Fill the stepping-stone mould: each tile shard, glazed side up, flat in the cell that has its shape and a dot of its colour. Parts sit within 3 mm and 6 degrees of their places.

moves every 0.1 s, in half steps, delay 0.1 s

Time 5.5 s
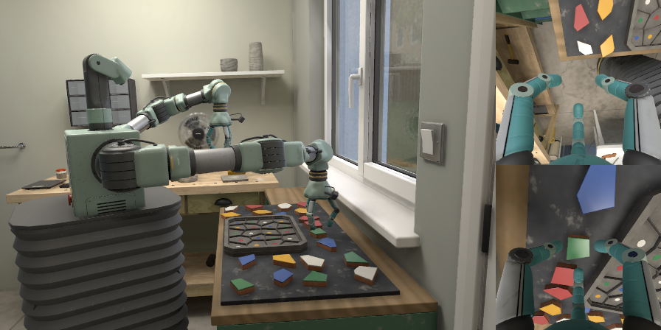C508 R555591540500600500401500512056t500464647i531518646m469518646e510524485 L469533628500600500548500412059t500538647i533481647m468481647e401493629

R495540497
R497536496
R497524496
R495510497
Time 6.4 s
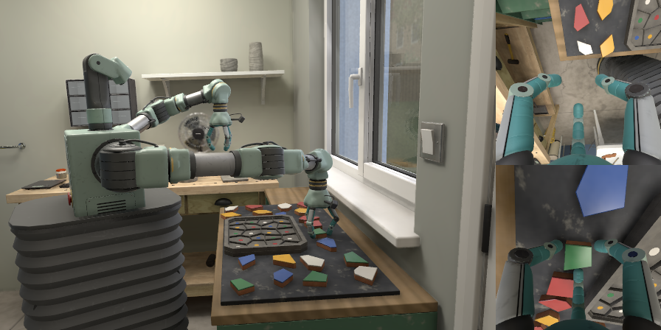C508 R555598540500600500401500512056t500464647i531518646m469518646e509529486 L469533628500600500548500412059t500538647i533481647m468481647e401493629

Rt500505500i496498500m504498500
Rt500505500i496498500m504498500
Rt500505500i496498500m504498500
Rt500501500i500499500m504497500
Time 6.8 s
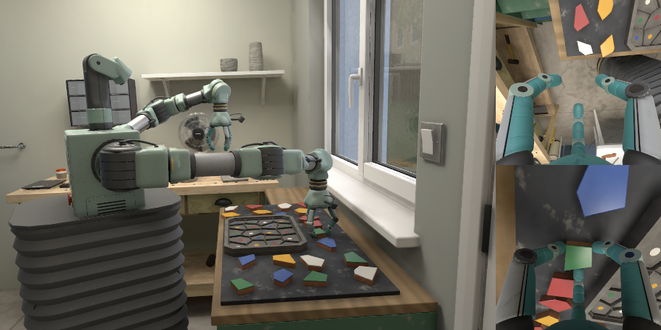C508 R555598540500600500401500512046t500470647i527516647m473516647e509529487 L469533628500600500548500412059t500538647i533481647m468481647e401493629

Rt500503499i497497499m503498499
Rt500507497i491494497m508495497
R497494494t500512495i485492494m512493494 L499504496502498500500t500497499i497502499m503502499
R495486495i485492494m513492494 L501516494502494500500t500493498i493504498m507504498
R491472497t500511496i486491494m512493495 L501534494502490500500t500498500i498501500m502501500
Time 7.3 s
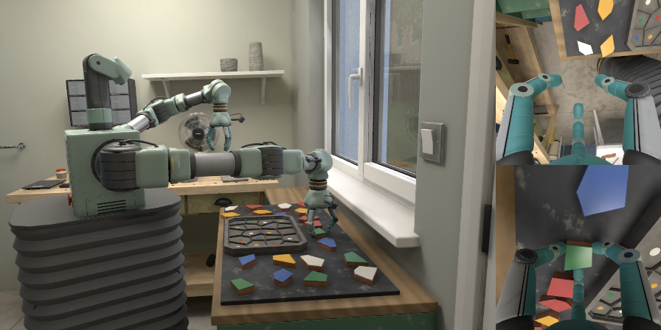C508 R555598540500600500401500512042t500472646i526516646m475515646e509529487 L469533628500600500548500412056t500537646i532482646m469482646e401493629

R486454500502504498500i487491495 L505554491500484500500t500495499i494504499m506504499
R473444509502510498500 L505574491500482500500t500503501i503499501m497498501
R454440518500516500500 L508592488500480500500t500502501
R428452532500522502500 L508602487500480500500t500503501
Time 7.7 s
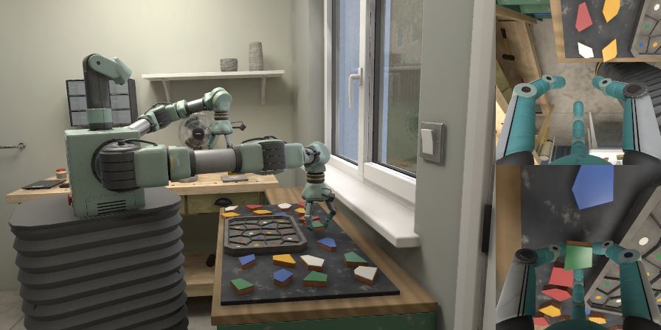C508 R553591541501600500401501515042t500472646i526516646m475515646e510525484 L470543627500600500556500417049t500534646i528484646m472484646e401499631

R404470544500524502500 L508606487500480500500
R387486553500526500500 L508606487500480498500
R378494559500526500500 L510606486500480498500
R374496562500526500500 L510606486500480498500
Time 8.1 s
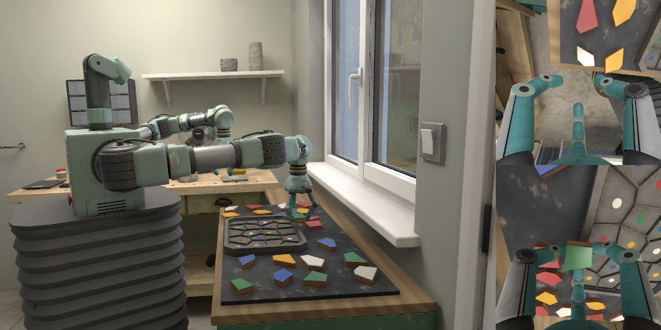C508 R537587550500600500404500529042t500472646i526516646m475515646e511521483 L472562625500600500565500424055t500536647i531483646m469482646e402510633

R372498562500526502500 L510608486500480500500
R374498562500526502500 L510604486500480500500
R378498559500526500500i487490495 L510596484500480500500
R389498553500526500500 L508580487500480500500e515562493
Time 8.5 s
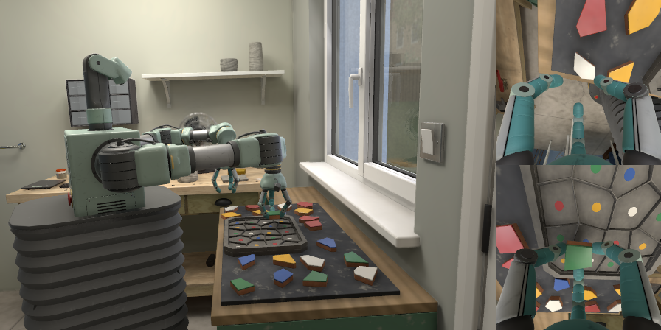C508 R516587561500600500410500543042t500472646i526516646m475515646e508521490 L474580624500600500574500432055t500536647i531483646m469482646e404522634

R402500547502526500500 L506562489502480498500
R425504535502526502500e477524542 L505546491502482498500e507536495
R445512523500522502500 L503532491500484500500e509528494
R468514513500516502500 L503520493500488500500
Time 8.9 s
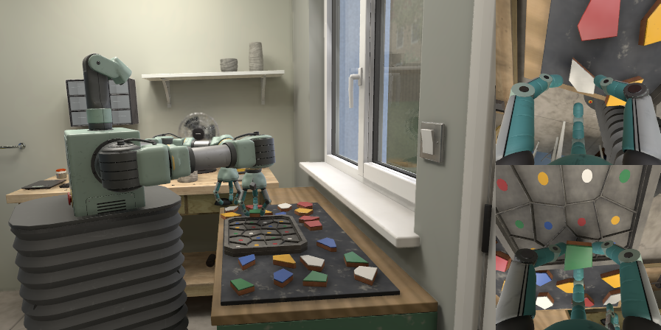C508 R501588569500600500417500556042t500472646i526516646m475515646e504522498 L475591622500600500581500441055t500536647i531483646m469482646e405530633

R485510505
hold
hold
hold
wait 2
